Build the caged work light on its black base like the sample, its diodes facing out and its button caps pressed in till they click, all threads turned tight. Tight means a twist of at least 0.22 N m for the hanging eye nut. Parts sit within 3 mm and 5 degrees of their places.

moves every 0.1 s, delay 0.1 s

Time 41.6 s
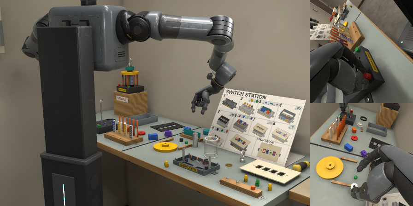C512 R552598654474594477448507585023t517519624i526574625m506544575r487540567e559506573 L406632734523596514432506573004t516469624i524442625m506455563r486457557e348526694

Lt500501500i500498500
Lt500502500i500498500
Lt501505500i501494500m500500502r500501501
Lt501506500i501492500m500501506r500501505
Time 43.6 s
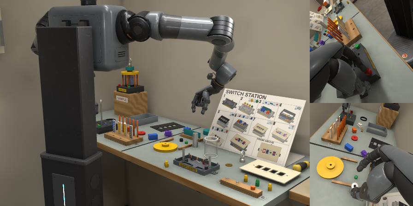C512 R552598653474594477448506585023t517519624i526574625m506544575r487540567e559506573 L405629738497600502431496572011t516474624i525437624m506456574r487460567e358525700

L496520501i500496502
L495520503i500493503
Li501491504
L494519504i501490504
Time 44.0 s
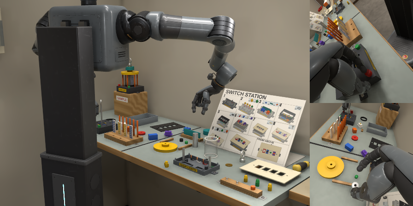C512 R552598652474594478448506585023t517519624i526574625m506544575r487540567e559506573 L406630737497600501431497572009t516474624i525440622m506456574r487460567e359526700

Li501488504
L494518504i501487504
L494510504i501486505e498498500
L495501503i501486505e494492501
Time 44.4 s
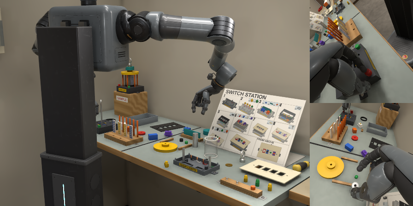C512 R552598653474594477448506585023t517519624i526574625m506544575r487540567e559506573 L405629738497600502431496572011t516474624i525436624m506456574r487460567e359525700

L497494502501499501500i501487503
L500488501501497500500t500501500i501489501
L503487506500490501500t501506500i501493499
L506491510499482502500t500512500i500495498
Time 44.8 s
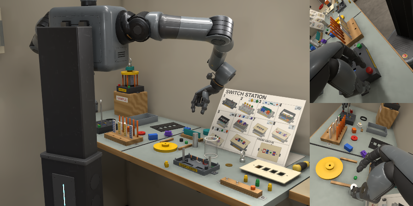C512 R551598654475594477448507585023t517519624i526574625m506544575r487540567e559506573 L404626740495600502426496567019t517475624i526423627m506456574r487460567e356521700

L509496516497474503500t500516500i501493498
L510499521495468503500t500518500i501489499e505500503
L511501524494466502500t500518500i501485500e507500503
L510501524494465501500i501489500e505501502
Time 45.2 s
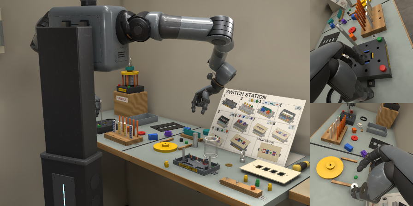C512 R552598654474594477448507585023t517519624i526574625m506544575r487540567e559505573 L409624748492599492404495528045t517495624i527411625m506456574r487460567e358521701

L510500523495465501500e504501502
L510500522495465500500e503500501
L510501522494465499500e504500501
L509503522494464499500e504500503
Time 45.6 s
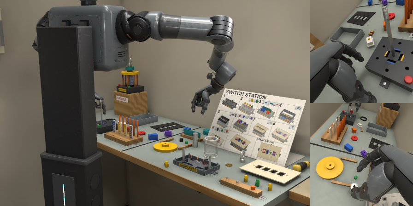C512 R552598654475594477448507585023t517519624i526574625m506544575r487540567e559505573 L413624758500598481403495474055t516502624i528405625m506456574r487460567e360522702

L509504522495465498500e504497503
L509504522495465497500
L509504521496465496500
L510505520496465496500
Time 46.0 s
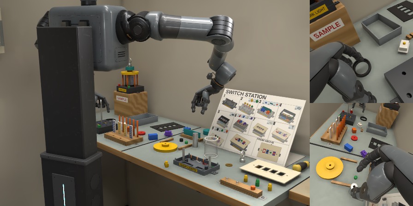C512 R552598654475594477448507585023t517519624i526574625m506544575r487540567e559506573 L418626768516596477430495429055t517502624i528405625m506456574r487460567e363520704

L509506518497467496500
L509506516498470496500
L507505514498475497500
L505504511499480498500
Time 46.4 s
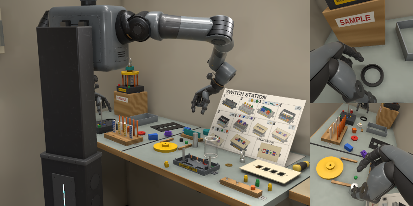C512 R552598654475594477448507585023t517519624i526574625m506544575r487540567e559506573 L422628776532593484468494405055t517502624i528405625m506456574r487460567e374515709

L503503508500486498500
L501502505500492499500
L500501501500496500500
hold
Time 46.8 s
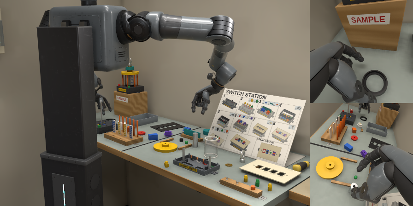C512 R552598654475594477448507585023t517519624i526574625m506544575r487540567e559506573 L423629779536593489483495402055t517502624i528405625m506456574r487460567e382513711

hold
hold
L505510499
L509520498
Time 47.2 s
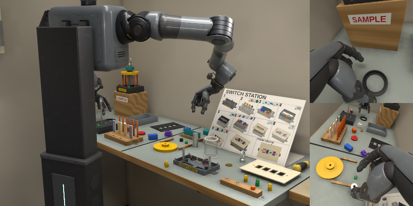C512 R552598654475594477448507585023t517519624i526574625m506544575r487540567e559506573 L424630779536593489483495402055t517502624i528405625m506456574r487460567e383515711

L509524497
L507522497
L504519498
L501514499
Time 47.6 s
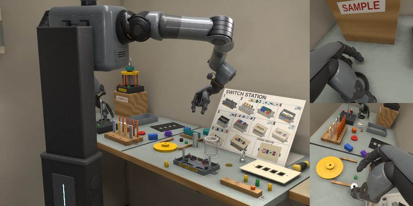C512 R552598654474594477448507585023t517519624i526574625m506544575r487540567e559506573 L427640778535593489483495402055t517502624i528405625m506456574r487460567e386526707

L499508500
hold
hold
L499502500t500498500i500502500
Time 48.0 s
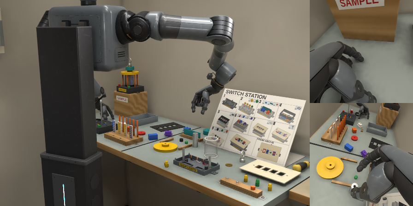C512 R552598653475594477448507585023t517519624i526574625m506544575r487540567e559506573 L427641778536593490483496402055t517502624i528405625m506456574r487460567e386528706

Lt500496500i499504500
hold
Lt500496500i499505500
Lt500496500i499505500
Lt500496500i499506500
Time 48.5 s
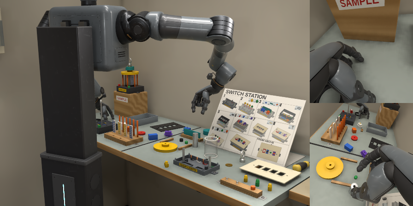C512 R552598654474594477448507585023t517519624i526574625m506544575r487540567e559506573 L427641778536593490483496402048t517496624i528408625m506456574r487460567e386528706

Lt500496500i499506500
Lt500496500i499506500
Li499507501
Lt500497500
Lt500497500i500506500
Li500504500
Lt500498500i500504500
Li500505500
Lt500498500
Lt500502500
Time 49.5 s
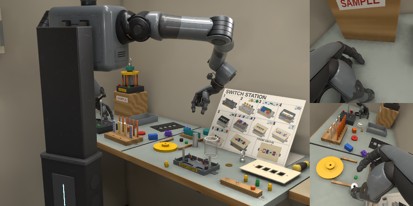C512 R552598654474594477448507585023t517519624i526574625m506544575r487540567e559506573 L427641778536593490483496402040t517492624i527416625m506456574r487460567e386528706

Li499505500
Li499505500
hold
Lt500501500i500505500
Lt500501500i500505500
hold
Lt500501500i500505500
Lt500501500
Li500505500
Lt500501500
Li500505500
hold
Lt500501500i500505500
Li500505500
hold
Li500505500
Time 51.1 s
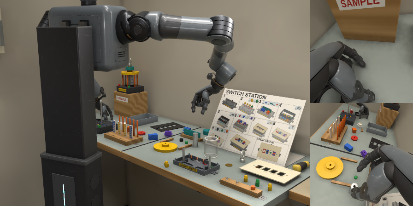C512 R552598654474594477448507585023t517519624i526574625m506544575r487540567e559506573 L427641778536593490483496402039t517495624i526424625m506456574r487460567e386528706

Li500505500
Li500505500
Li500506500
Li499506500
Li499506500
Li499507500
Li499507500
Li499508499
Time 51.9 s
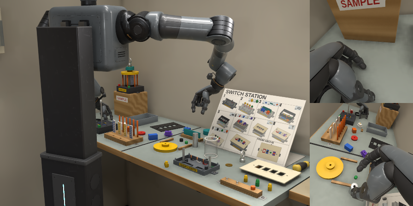C512 R552598654474594477448507585023t517519624i526574625m506544575r487540567e559506573 L427641778536593490483496402036t517495624i526430626m506456574r487460567e386528706

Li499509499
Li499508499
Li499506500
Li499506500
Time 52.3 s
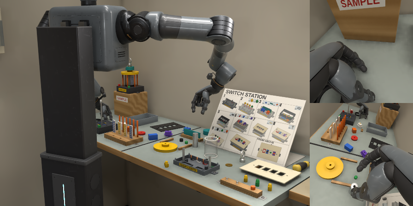C512 R552598654474594477448507585023t517519624i526574625m506544575r487540567e559506573 L427641778536593490483496402032t517495624i525437625m506456574r487460567e386528706

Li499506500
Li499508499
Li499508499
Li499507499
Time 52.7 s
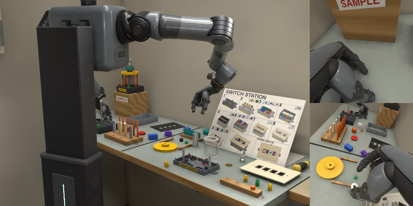C512 R552598654474594477448507585023t517519624i526574625m506544575r487540567e559506573 L427641778536593490483496402028t517495624i524444625m506456574r487460567e386528706

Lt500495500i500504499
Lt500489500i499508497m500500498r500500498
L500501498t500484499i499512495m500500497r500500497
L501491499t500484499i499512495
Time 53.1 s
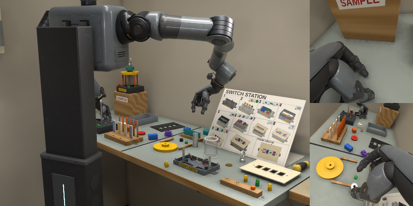C512 R552598654475594477448507585023t517519624i526574625m506544575r487540567e559506573 L427641777536593489483495402017t517488624i523454623m506456573r487460565e386528707

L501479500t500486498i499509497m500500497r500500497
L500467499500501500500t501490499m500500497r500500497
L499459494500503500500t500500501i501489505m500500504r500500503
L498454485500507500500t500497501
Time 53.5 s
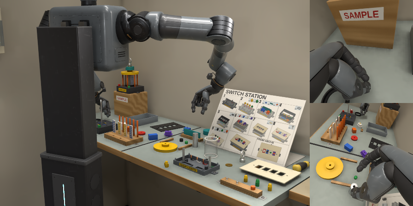C512 R552598654474594477448507585023t517519624i526574625m506544575r487540567e559506573 L427628777535593489481495402000t517474623i523459621m506456570r487460562e385511711

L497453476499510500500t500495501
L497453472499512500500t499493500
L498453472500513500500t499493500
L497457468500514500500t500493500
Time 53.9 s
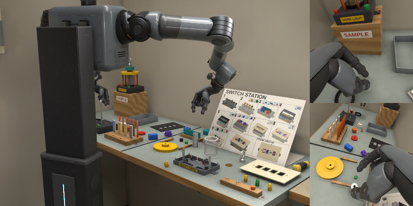C512 R552598654474594477448507585023t517519624i526574625m506544575r487540567e559506573 L425608765533593484466495406000t517469624i524450625m506456575r487460566e375489711

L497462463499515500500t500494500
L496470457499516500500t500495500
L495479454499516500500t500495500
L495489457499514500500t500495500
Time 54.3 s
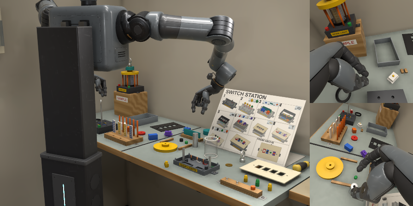C512 R552598654474594477448507585023t517519624i526574625m506544575r487540567e559506573 L423595747528593476446495416000t517463624i524449625m506456575r487460566e362476704

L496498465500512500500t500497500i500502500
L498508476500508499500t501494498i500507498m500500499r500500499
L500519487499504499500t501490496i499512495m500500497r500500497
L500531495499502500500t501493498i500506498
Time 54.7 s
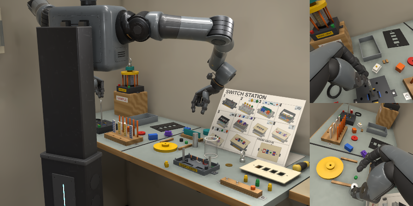C512 R552598654475594477448507585023t517519624i526574625m506544575r487540567e559506573 L422598735526593473436495423000t516460623i524451625m506456574r487460565e357478702

L500540499t501496499i500503499m500500497r500500497e502536509
L500553495t503494499i499506498m500500497r500500497
L501553494t503497499i499509496m500500497r500499498
L501545494t503496499i499511496m500500497r500499498
